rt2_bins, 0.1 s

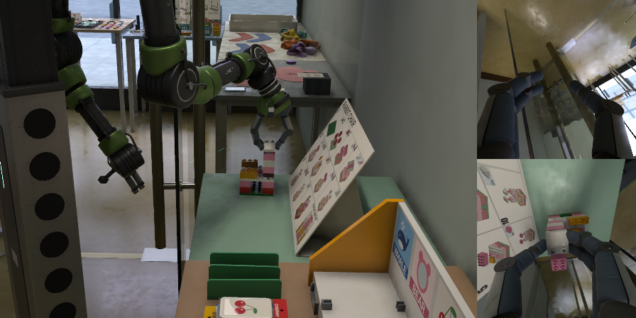R 497 -98 911, -3 4 -100, -78 62 5, 25, tips 0 -20 144, 12 22 146, -12 22 146. L 242 270 724, 43 46 -78, -19 89 42, 41, tips 0 29 145, 12 -28 147, -12 -28 147. Base. Camera -406 -1196 1436, 54 75 -37, 81 -58 2

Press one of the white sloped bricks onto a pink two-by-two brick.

0 129 128 128 128 128 128 235 128 127 129 128 127 127 128 128 127 128 128 128 128 128 128 172 128 128 128 128 128 128 128 128 128 128 128 128
